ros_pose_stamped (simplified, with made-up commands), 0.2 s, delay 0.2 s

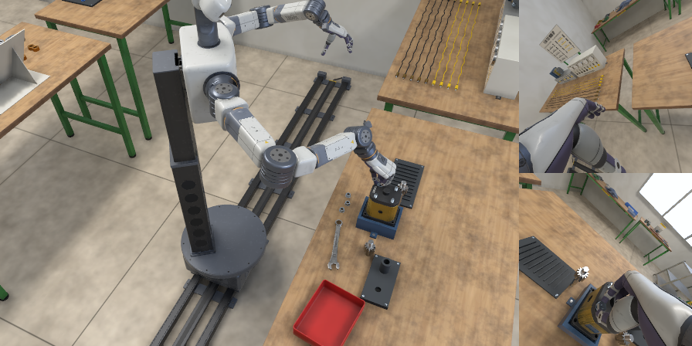R 567 -449 180, -1 0 -100, 87 -49 -1, 4, tips 16 34 124, 16 60 125, 7 44 65, -10 41 57, -21 40 52. L 590 205 298, 0 0 -100, -100 0 0, 96, tips 15 12 123, 21 -106 124, 4 -106 125, -13 -107 122, -28 -104 102. Base. Camera 9 -1438 1372, 9 68 -73, 99 -17 -3
right_pose: {position: {x: 0.5671, y: -0.4494, z: 0.1799}, orientation: {x: -0.862, y: -0.506, z: 0.006, w: 0.002}}
right_gripper: {position: 0.0038}
right_thumb: {thumb_x: 0.0156, thumb_y: 0.0336, thumb_z: 0.1239}
right_index: {index_x: 0.0155, index_y: 0.0604, index_z: 0.1251}
right_middle: {middle_x: 0.0068, middle_y: 0.0444, middle_z: 0.0648}
right_ring: {ring_x: -0.0095, ring_y: 0.0405, ring_z: 0.0573}
right_little: {little_x: -0.0212, little_y: 0.0402, little_z: 0.0521}
left_pose: {position: {x: 0.5900, y: 0.2046, z: 0.2978}, orientation: {x: 0.707, y: -0.707, z: 0.000, w: 0.000}}
left_gripper: {position: 0.0960}
left_thumb: {thumb_x: 0.0150, thumb_y: 0.0120, thumb_z: 0.1231}
left_index: {index_x: 0.0211, index_y: -0.1056, index_z: 0.1242}
left_middle: {middle_x: 0.0040, middle_y: -0.1062, middle_z: 0.1253}
left_ring: {ring_x: -0.0126, ring_y: -0.1069, ring_z: 0.1215}
left_little: {little_x: -0.0282, little_y: -0.1044, little_z: 0.1022}
base: {forward: 0.0000, left: 0.0000, turn_left: 0.000}

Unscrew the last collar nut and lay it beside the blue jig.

right_pose: {position: {x: 0.5674, y: -0.4494, z: 0.1799}, orientation: {x: -0.641, y: -0.768, z: 0.002, w: 0.001}}
right_gripper: {position: 0.0000}
right_thumb: {thumb_x: 0.0162, thumb_y: 0.0460, thumb_z: 0.1200}
right_index: {index_x: 0.0174, index_y: 0.0468, index_z: 0.1205}
right_middle: {middle_x: 0.0068, middle_y: 0.0454, middle_z: 0.0631}
right_ring: {ring_x: -0.0104, ring_y: 0.0423, ring_z: 0.0561}
right_little: {little_x: -0.0214, little_y: 0.0416, little_z: 0.0509}
left_pose: {position: {x: 0.5904, y: 0.2051, z: 0.2976}, orientation: {x: 0.707, y: -0.707, z: 0.000, w: 0.000}}
